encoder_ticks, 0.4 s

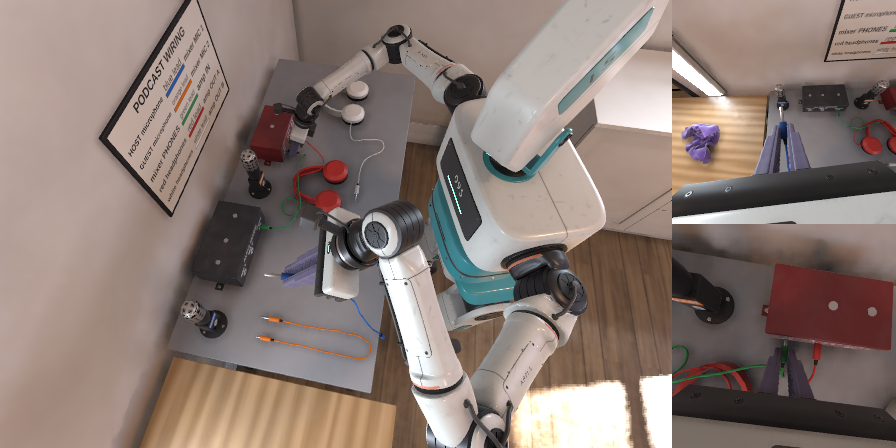R joints 57 73 -72 98 -115 65 49, 491 -454 837, 29 -11 -95, -34 -94 0, 13. L joints 107 39 -64 108 -96 102 55, 500 147 1237, 58 -12 -81, -20 -98 0, 13. Torso joints 384. Base. Camera 445 365 1854, -5 -45 -89, -99 14 -1
2692,2876,1224,3161,735,2787,2607,13,3266,2497,1323,3276,951,3206,2673,13,384,0,0,2048

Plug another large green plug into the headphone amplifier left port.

2698,2851,1229,3114,734,2780,2582,0,3266,2495,1321,3273,950,3206,2672,0,384,0,0,2048
